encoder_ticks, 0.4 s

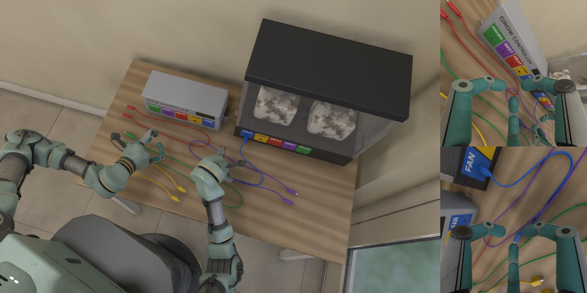R joints 33 5 -39 100 53 -122 -111, 548 -30 76, 45 9 -89, -86 -23 -46, 31, tips 0 -23 133, 20 12 132, -21 12 132. L joints 39 44 -79 132 19 -109 -59, 490 194 130, 88 7 -47, 46 4 88, 28, tips 0 22 133, 19 -11 132, -19 -11 133. Torso joints 434. Base. Camera 245 -186 1101, 33 17 -93, 54 -84 4
2422,2103,1605,3190,2656,665,786,31,0,-23,133,20,12,132,-21,12,132,2492,2553,1147,3555,2263,809,1372,28,0,22,133,19,-11,132,-19,-11,133,434,0,0,2048

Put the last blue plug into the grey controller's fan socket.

2527,1959,1677,2895,2918,376,898,31,0,-23,133,21,12,133,-21,12,133,2491,2552,1147,3556,2262,806,1372,28,0,22,133,18,-12,132,-19,-11,132,435,0,0,2048
